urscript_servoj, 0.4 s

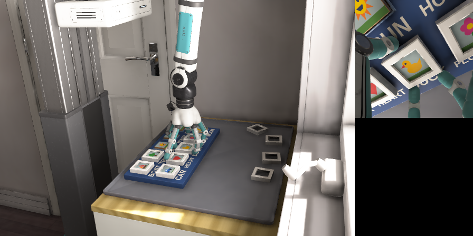R joints 9 75 115 0 -9 -9, 380 -48 42, 0 0 -100, 100 0 0, 71, tips 0 -44 147, 106 -34 134, 26 35 147, -25 35 147, -104 -34 137. Torso joints 936. Camera 790 -1118 612, -35 86 -37, 93 36 -6
servoj([0.1490, 1.3009, 2.0049, 0.0042, -0.1610, -0.1498])
rq_move(140)
set_thumb([0.000, -0.044, 0.147])
set_index([0.106, -0.034, 0.134])
set_middle([0.026, 0.035, 0.147])
set_ring([-0.025, 0.035, 0.147])
set_little([-0.104, -0.034, 0.137])
set_torso([0.936])

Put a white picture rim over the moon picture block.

servoj([0.1474, 1.2677, 2.0321, 0.0025, -0.1549, -0.1469])
rq_move(139)
set_index([0.107, -0.034, 0.134])
set_middle([0.027, 0.036, 0.147])
set_ring([-0.025, 0.036, 0.147])
set_little([-0.106, -0.035, 0.135])
